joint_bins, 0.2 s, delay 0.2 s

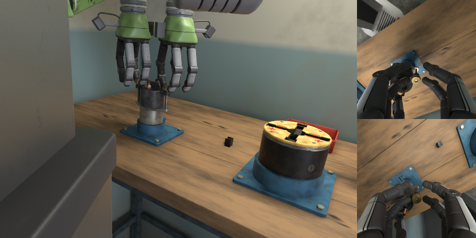R joints -12 -24 66 65 129 136 -70, 447 -121 136, 0 0 -100, -86 -51 0, 26, tips 18 -21 147, 18 21 147, -18 21 146, -18 -21 146. L joints -28 13 15 86 63 -152 -57, 471 -14 136, 0 0 -100, 86 51 0, 25, tips 18 21 147, 18 -20 147, -18 -21 146, -18 21 146. Torso joints 784. Camera -175 -173 274, 94 6 -34, 9 -99 7

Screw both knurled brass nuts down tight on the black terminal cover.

128 128 127 129 128 128 131 26 128 130 128 128 126 128 128 127 128 128 129 128 128 128 128 128 129 127 126 24 128 127 128 128 130 128 128 129 128 128 127 128 128
